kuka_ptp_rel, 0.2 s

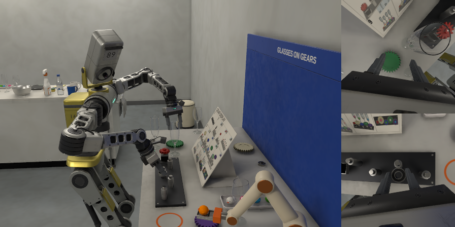R joints 85 94 -102 138 -121 53 38, 359 -306 101, 48 13 -87, 27 -96 0, 39. L joints 104 47 -107 113 -85 65 4, 432 135 144, 13 -23 -97, -87 -50 0, 67. Torso joints 414. Base. Camera 383 -1530 769, 1 95 -31, 100 -2 -2

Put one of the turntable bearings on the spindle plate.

R: PTP_REL {A1 -0.01, A2 -3.40, A3 0.65, A4 -2.53, A5 0.40, A6 0.35, A7 0.89}
R: GRIP(29.0)
L: PTP_REL {A1 0.02, A2 0.02, A3 0.00, A4 0.05, A5 -0.02, A6 0.01, A7 0.04}
